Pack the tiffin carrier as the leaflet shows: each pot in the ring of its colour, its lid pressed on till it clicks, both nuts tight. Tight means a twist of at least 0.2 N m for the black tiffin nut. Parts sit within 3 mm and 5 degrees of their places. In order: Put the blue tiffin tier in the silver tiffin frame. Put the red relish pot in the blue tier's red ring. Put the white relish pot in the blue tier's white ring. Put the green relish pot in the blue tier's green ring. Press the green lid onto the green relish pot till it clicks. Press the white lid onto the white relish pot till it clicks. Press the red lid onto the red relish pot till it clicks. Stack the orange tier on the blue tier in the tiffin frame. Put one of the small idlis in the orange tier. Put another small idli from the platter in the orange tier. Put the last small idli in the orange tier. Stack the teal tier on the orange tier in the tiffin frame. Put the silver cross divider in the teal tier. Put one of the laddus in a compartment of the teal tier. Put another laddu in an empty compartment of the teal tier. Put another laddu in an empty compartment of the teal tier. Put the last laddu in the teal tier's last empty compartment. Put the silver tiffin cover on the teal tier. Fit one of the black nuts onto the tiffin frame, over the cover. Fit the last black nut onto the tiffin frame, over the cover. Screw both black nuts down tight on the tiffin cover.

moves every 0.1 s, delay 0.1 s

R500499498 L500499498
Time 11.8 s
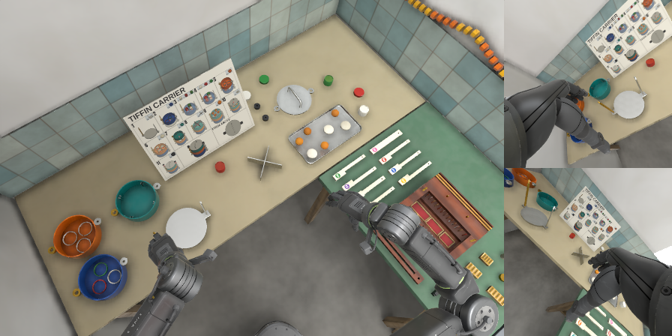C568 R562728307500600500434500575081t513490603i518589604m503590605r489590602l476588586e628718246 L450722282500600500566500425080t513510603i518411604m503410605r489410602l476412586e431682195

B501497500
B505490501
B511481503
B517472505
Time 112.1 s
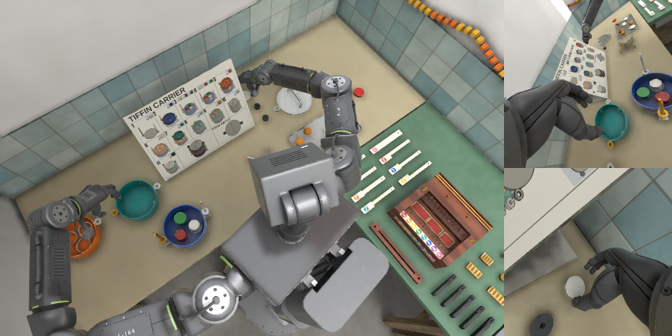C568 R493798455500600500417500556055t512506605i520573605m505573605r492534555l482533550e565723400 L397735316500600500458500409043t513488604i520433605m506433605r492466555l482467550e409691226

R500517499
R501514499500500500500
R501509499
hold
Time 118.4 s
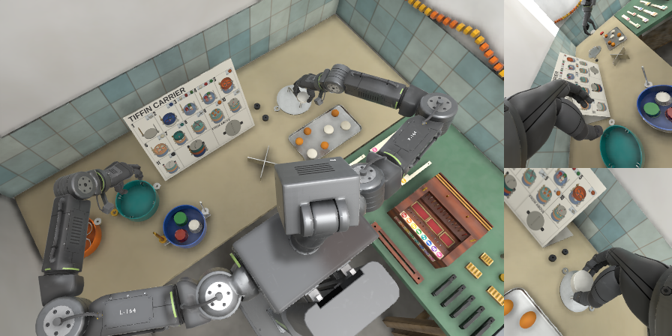C568 R545758424500600500422500563036t514514604i521562605m506563605r491535547l482535543e624700369 L412735332500600500442500418043t513488604i520433605m506433605r492466555l482467550e407691241

R467488461500476500500
R466496460499475500500
R466498460499475500500
R466499460499475500500
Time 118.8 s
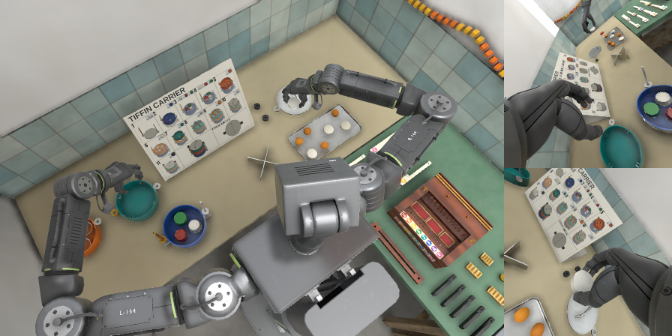C568 R534754411501600501408500540036t514514604i521562605m506563605r491535547l482535543e622701371 L411735332500600500442500418043t513488604i520433605m506433605r492466555l482467550e407691242

R466499460500475500500
R466500459500475500500
R466500460500475501500
R466500460499475501500e475508518
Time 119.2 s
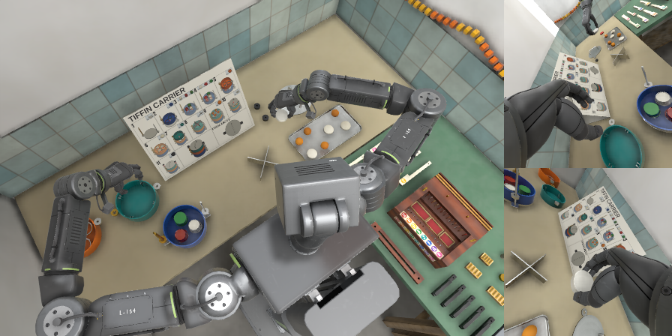C568 R523754398501600501401501512036t514514604i521562605m506563605r491535547l482535543e616704376 L411735332500600500442500418043t513488604i520433605m506433605r492466555l482467550e407691241

R467500460499475500500
R467499460499475500500
R467499460500476500500
R466499460500476501500
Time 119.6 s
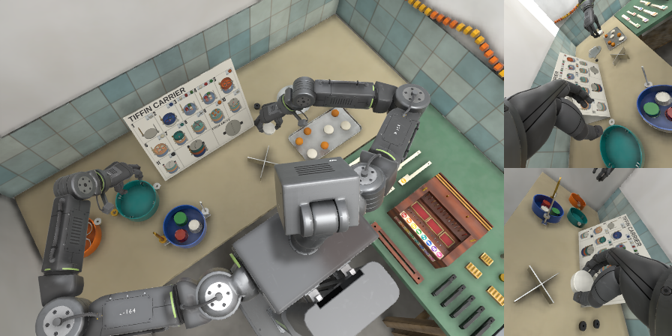C568 R512754386501600500401501484036t514514604i521562605m506563605r491535547l482535543e606707382 L411735332500600500442500418043t513488604i520433605m506433605r492466555l482467550e407691241

R466499460500476500500
R466499460500475500500
R467499460500475500500e454509515
R467499460500475501500e452508513
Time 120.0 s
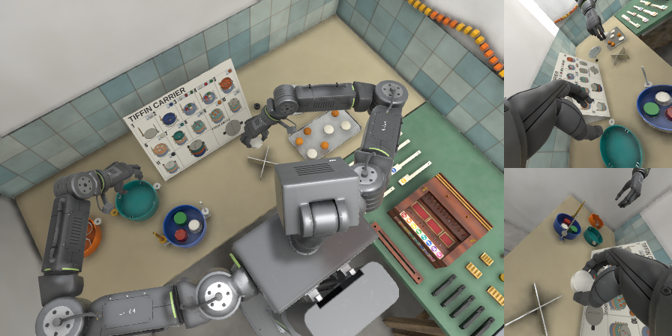C568 R500754373501600501409501458036t514514604i521562605m506563605r491535547l482535543e592711388 L411735332500600500442500418043t513488604i520433605m506433605r492466555l482467550e407691241

R467499460499476501500e451506511
R467500461499476500500e447508508
R467499461500476500500
R467500460500475500500
